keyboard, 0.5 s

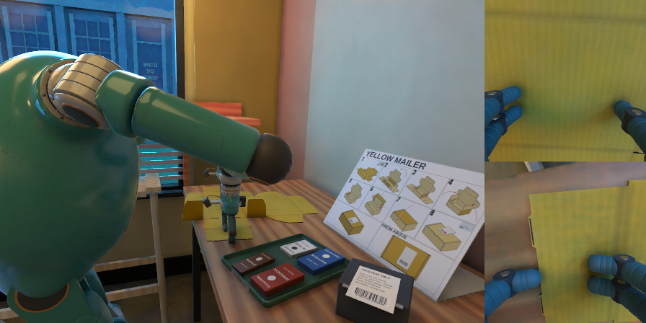R -29 400 793, 0 100 7, -16 -7 98, 42, tips 0 -31 129, 12 28 130, -12 28 130. L -64 383 1070, 1 100 -1, -15 1 99, 98, tips 0 61 145, 12 -54 146, -12 -54 146. Base. Camera 401, 1 20 98, 100 -3 0

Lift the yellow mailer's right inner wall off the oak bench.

R> a1 r35 w12 i5 j1 x11 thumb 0 1 1 L> x4
